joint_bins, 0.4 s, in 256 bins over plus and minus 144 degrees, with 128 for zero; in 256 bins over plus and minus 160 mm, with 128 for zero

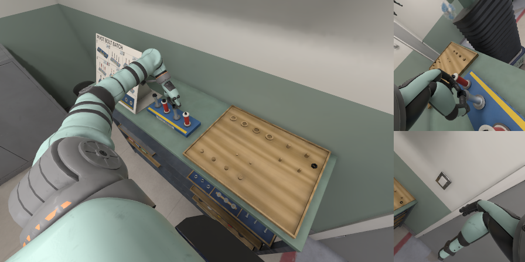R joints 104 99 -51 105 140 -118 75, 406 -351 507, 0 0 -100, 100 0 0, 81, tips 13 -10 103, 18 89 104, 3 90 105. L joints 34 70 -22 59 149 -119 -63, 429 496 94, 0 0 -100, 4 100 0, 7, tips 15 -25 90, 15 -52 92, 6 -37 53. Torso joints 276. Base. Head 40 47. Camera 100 52 578, 45 44 -78, 64 -76 -6

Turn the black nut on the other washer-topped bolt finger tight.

128 128 128 128 128 128 128 255 128 128 128 128 128 128 128 128 128 128 128 128 128 128 128 128 36 128 130 128 128 125 128 128 128 128 128 128 128 128 128 128
